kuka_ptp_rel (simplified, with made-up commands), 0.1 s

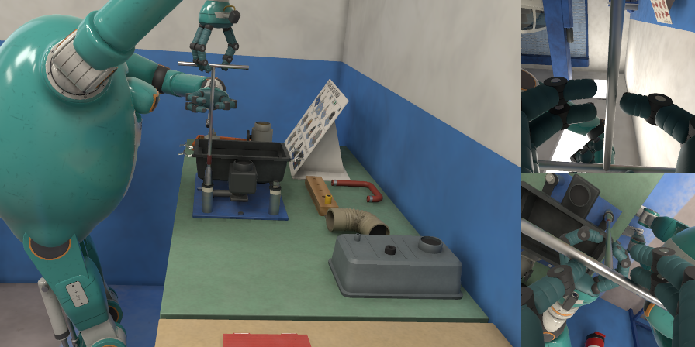R joints 140 64 -96 115 -47 85 51, 316 -105 391, 0 0 -100, -93 -36 0, 40, tips 0 -29 145, 12 28 147, -12 28 146. L joints 60 45 -58 114 -30 32 10, 311 -102 288, -28 -96 1, 96 -28 0, 18, tips 0 18 129, 12 -17 130, -12 -17 131. Torso joints 486. Base. Camera -34 -1387 572, 34 89 -32, 94 -33 7

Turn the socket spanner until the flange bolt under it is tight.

R: PTP_REL {A1 -0.34, A2 0.08, A3 0.55, A4 -0.39, A5 -0.03, A6 0.53, A7 0.40}
R: GRIP(39.3)
L: PTP_REL {A1 0.01, A2 -0.06, A3 -0.01, A4 -0.11, A5 0.01, A6 0.05, A7 -0.01}
L: GRIP(17.3)
